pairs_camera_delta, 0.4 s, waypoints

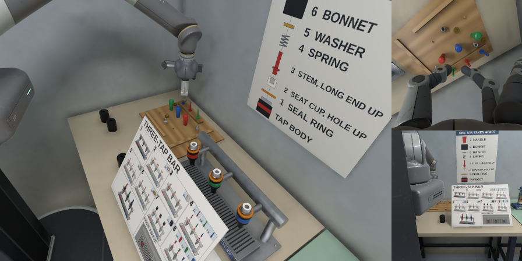R -47 -165 1045, -7 70 71, 6 -70 71, 20, tips 0 -23 176, 30 125 157, 0 20 178, -30 125 157. Camera 703, 6 -76 -65

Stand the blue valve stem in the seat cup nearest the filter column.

position x=-13 y=-40 z=+112 rotation rx=+2.5 ry=-12.5 rz=-11.7 grip=+1 thumb thumb_x=+0 thumb_y=+0 thumb_z=+0 index index_x=+0 index_y=+0 index_z=+0 middle middle_x=+0 middle_y=+1 middle_z=+0 ring ring_x=+0 ring_y=+0 ring_z=+0
